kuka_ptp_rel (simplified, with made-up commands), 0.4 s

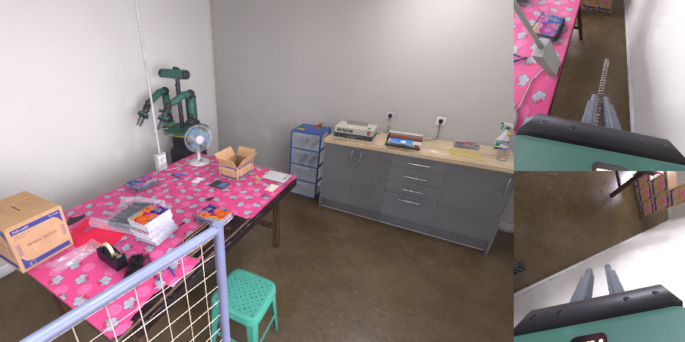R joints -24 -11 -14 124 -20 31 -63, 492 -161 1070, 61 -3 -79, 79 -3 61, 26. L joints -6 -10 0 123 -3 32 4, 489 154 1068, 58 -4 -82, -8 -100 -1, 11. Torso joints 556. Base. Camera 2303 2515 1865, -77 -49 -41, -54 84 0

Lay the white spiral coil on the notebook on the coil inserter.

R: PTP_REL {A1 -0.01, A2 0.08, A3 -0.02, A4 -0.05, A5 0.03, A6 -0.01, A7 -0.03}
L: PTP_REL {A1 0.00, A2 0.08, A3 -0.02, A4 -0.05, A5 0.02, A6 -0.01, A7 -0.03}
L: GRIP(8.7)
SET_base({forward -121.1, left 3.2, turn_left 0.78})
